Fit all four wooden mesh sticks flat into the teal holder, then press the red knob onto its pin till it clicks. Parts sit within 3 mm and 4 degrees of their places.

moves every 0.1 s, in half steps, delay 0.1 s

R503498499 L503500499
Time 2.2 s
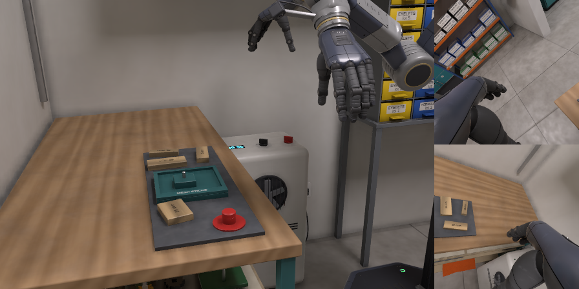C520 R538530535498600498411500546096t515488623i521606624m504606625r487607622l472604602e563489601 L552546429500600500490500599096t515512623i521394624m504394625r487393622l472396602e611537482

B503502502
B510506506
B520512511
B529518517
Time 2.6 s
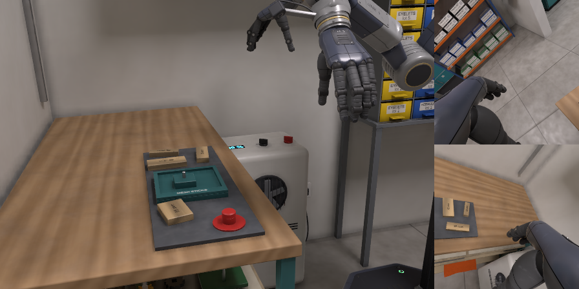C520 R536529532498600497410500545096t515488623i521606624m504606625r487607622l472604602e561489598 L552546426500600500489500599096t515512623i521394624m504394625r487393622l472396602e609537480

B537523522
B543526526
B547529528
B549531530
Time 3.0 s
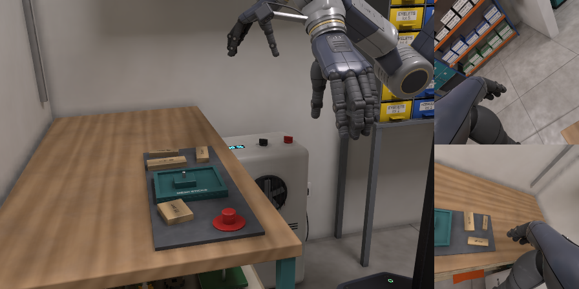C520 R521530508499600498408500538096t515488623i521606624m504606625r487607622l472604602e543489578 L544547403501600500482500598096t515512623i521394624m504394625r487393622l472396602e599537464

L505496502 B550532530
B548530529
B544528527
B539524524
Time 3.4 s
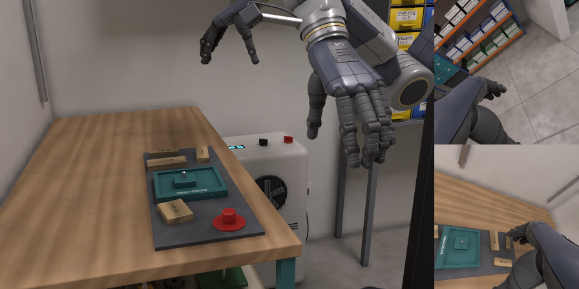C520 R505530477499600497405500530096t515488623i521606624m504606625r487607622l472604602e521489550 L537547375500600500473500596096t515512623i521394624m504394625r487393622l472396602e587537440

B532520519
B524514514
B514508508
hold
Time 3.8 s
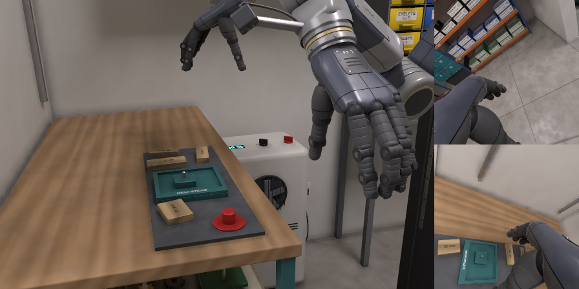C520 R498530457499600498403500525096t515488623i521606624m504606625r487607622l472604602e508489529 L535547357500600501468500595096t515512623i521394624m504394625r487393622l472396602e581537424

hold
hold
hold
hold
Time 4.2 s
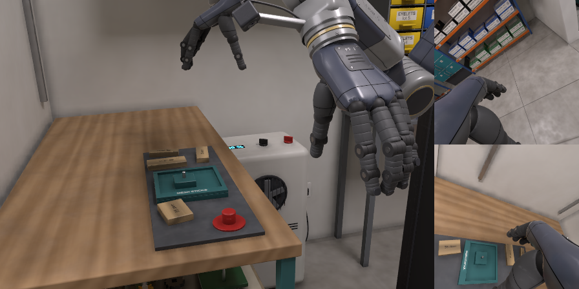C520 R498529458499600497403500524096t515488623i521606624m504606625r487607622l472604602e507489527 L536546358500600500468500595096t515512623i521394624m504394625r487393622l472396602e580537422

hold
hold
hold
R505498503
